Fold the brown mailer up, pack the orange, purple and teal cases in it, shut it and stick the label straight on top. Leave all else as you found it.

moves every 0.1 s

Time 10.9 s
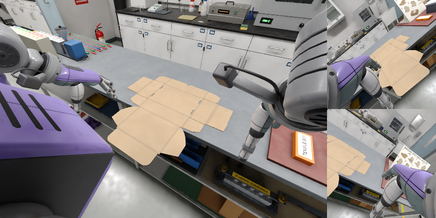C543 R547558292500600500565500576096t515488623i521606624m504606625r487607622e595507233 L451570327500600500435500424096t515512623i521394624m504394625r487393622e389560265 E541544

hold
R500497500e501504501 L500497500
R500490500e502511503 L500491500e502496502
R500482500e501510504 L500482500e503491503
R500476500501500499500e499504503 L500476500501500500500e502485504
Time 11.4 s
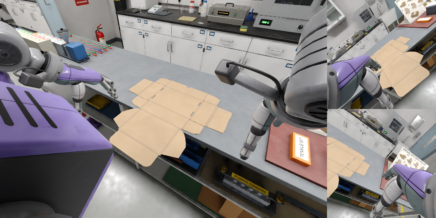C543 R548558293500600500565500576096t515488623i521606624m504606625r487607622e596515235 L452569328500600500435500424096t515512623i521394624m504394625r487393622e391563267 E541544

R500471500e497500503 L500471500e502482507
R499471500e496498502 L500472500500500499500e501481507
R500477500e496495500 L500477500e501482504
R500481500e496495499 L500481500500500500500e501483502
R500481500e495496498 L500480500e501483503
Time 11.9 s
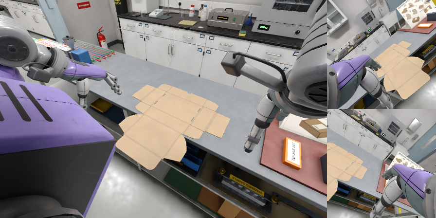C543 R550556296501600501565499576096t515488623i521606624m504606625r487607622e597526239 L454568331501600501435502424096t515512623i521394624m504394625r487393622e394566273 E541544

R500482500e494500498 L500481500e501483503
R500488500e493504497 L500487500499500501500e501485500
R500498500499500501500e493512498 L500496500e502492498
Re496511499 L500501500
R500503500
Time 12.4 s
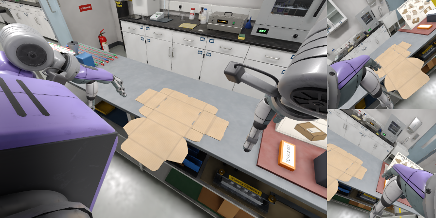C543 R553561298500600500565500576096t515488623i521606624m504606625r487607622e596537240 L457573334500600500435500424096t515512623i521394624m504394625r487393622e397569275 E541544

hold
hold
hold
B501502501
B503505502
B506510503
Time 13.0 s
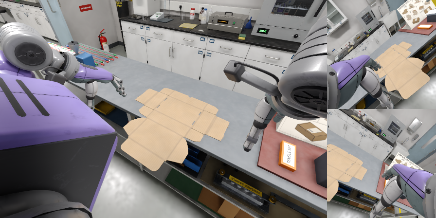C543 R552561298500600500565500576096t515488623i521606624m504606625r487607622e596537241 L457572334500600500435500424096t515512623i521394624m504394625r487393622e397569276 E541544

B508515504
B510519505
B512522506
B514525507
B515529508
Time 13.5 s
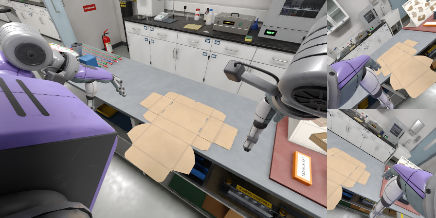C543 R552561298500600500565500576096t515488623i521606624m504606625r487607622e596537241 L457572334500600500435500424096t515512623i521394624m504394625r487393622e397569276 E541544

B517532509
B518534510
B519535511
B520537511
B520538511
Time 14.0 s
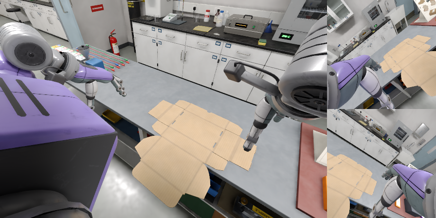C543 R552561298500600500565500576096t515488623i521606624m504606625r487607622e596537241 L457572334500600500435500424096t515512623i521394624m504394625r487393622e397569276 E541544

B520539511
B521539511
R500500500 B520538511
B520537511
B519535510
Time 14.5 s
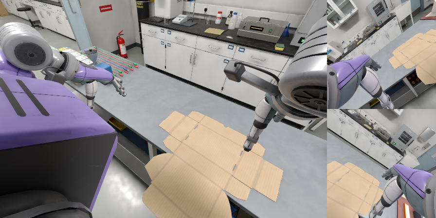C543 R553561298500600500565500576096t515488623i521606624m504606625r487607622e596537240 L457572333500600500435500424096t515512623i521394624m504394625r487393622e397569275 E541544

B518533510
B516530509
B515527508
B513524507
B511521506
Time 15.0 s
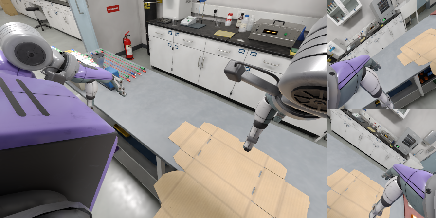C543 R553561298500600500565500576096t515488623i521606624m504606625r487607622e596537240 L457572333500600500435500424096t515512623i521394624m504394625r487393622e397568275 E541544

B509517505
B507514504
B505509503
B503504501
hold
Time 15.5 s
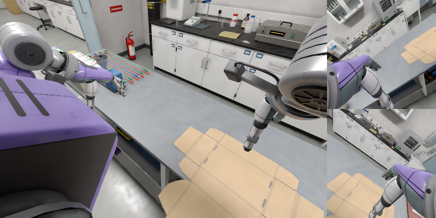C544 R553561298500600500565500576096t515488623i521606624m504606625r487607622e597537240 L457572333500600500435500424096t515512623i521394624m504394625r487393622e397568275 E541544

L501499499
hold
hold
hold
hold
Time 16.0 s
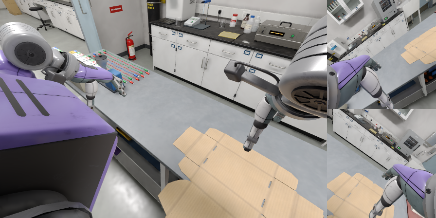C543 R553561298500600500565500576096t515488623i521606624m504606625r487607622e596537240 L457572334500600500435500424096t515512623i521394624m504394625r487393622e397568276 E541544

hold
E491500
E468501
E435502
E401504
E374504
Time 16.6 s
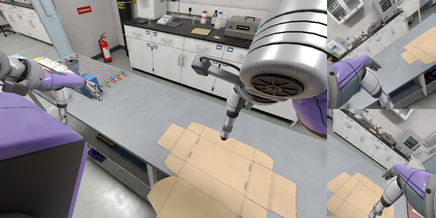C544 R536561308500600500547500588096t515488623i521606624m504606625r487607622e591536261 L435572322500600500453500412096t515512623i521394624m504394625r487393622e389568252 E528544

E360505
E362505
E377504
E404503
E440502
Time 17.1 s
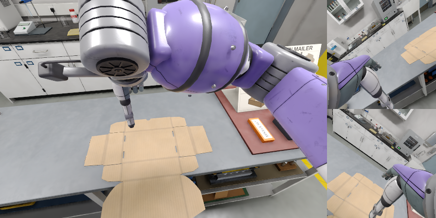C545 R476560312500600500480500598096t515488623i521606624m504606625r487607622e549536311 L390571258500600500520500402096t515512623i521394624m504394625r487393622e398568176 E489546

hold
hold
hold
hold
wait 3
Li499500500m500505500r500501500
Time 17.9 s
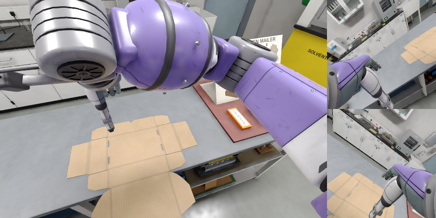C545 R468560309500600500470500595096t515488623i521606624m504606625r487607622e540536315 L387571247500600500530500405096t515512623i521394624m504394625r487393622e404568165 E483546

Li497500500m500529496r500518501
Li495500500m501554477r501547490
Li495500500m502553460r502563461
Lm502533455r502546449
Lm501511470r502520456
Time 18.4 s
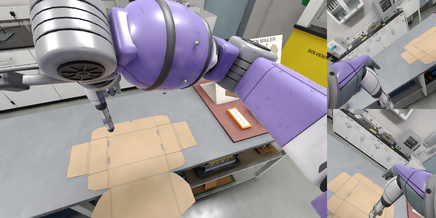C545 R468560309500600500470500595096t515488623i521606624m504606625r487607622e540536315 L387571247500600500530500405073t515512623i516395624m506454588r489457588e404568165 E483546

hold
Lr500500492
hold
hold
Rm500499500
Ri498500500m500488501r500494501
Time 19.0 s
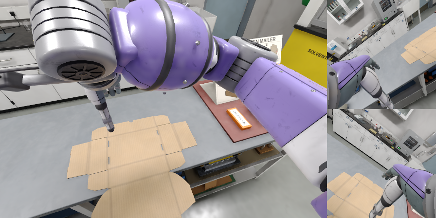C545 R468560309500600500470500595096t515488623i521606624m504606625r487607622e540536315 L387571247500600500530500405072t515512623i515395624m506456575r490460566e404568165 E483546

Ri496500500m500457488r500467498
Ri495500500m502442464r502438474
Rm502455454r502444453
Ri498500500m502479464r504469449
Rr502492471
